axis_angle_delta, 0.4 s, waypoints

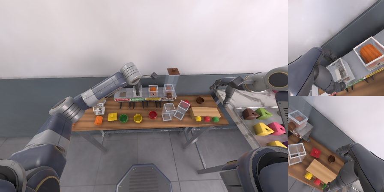R 420 -388 1044, 0 0 -100, 100 0 0, 96, tips 15 -12 123, 21 106 124, 4 106 125, -13 107 122, -28 104 102. L 559 17 967, 0 -1 -100, -100 0 0, 55, tips 15 -10 124, 24 -79 125, 6 -79 125, -10 -42 56, -22 -42 51. Base. Camera 111 -5 1419, 65 -3 -76, -4 -100 0

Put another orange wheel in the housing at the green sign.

right position: 0.0 0.0 0.0; rotation: -0.56 -0.82 0.06 0.1
left position: 0.0 0.1 2.0; rotation: 0.15 0.99 0.00 0.1; gripper: 6.2; thumb: 0.0 0.0 0.0; index: 0.0 -0.4 0.0; middle: 0.0 -0.4 0.0; ring: 0.0 0.1 0.4; little: 0.0 0.1 0.3
base: 0.0 0.0 0.0
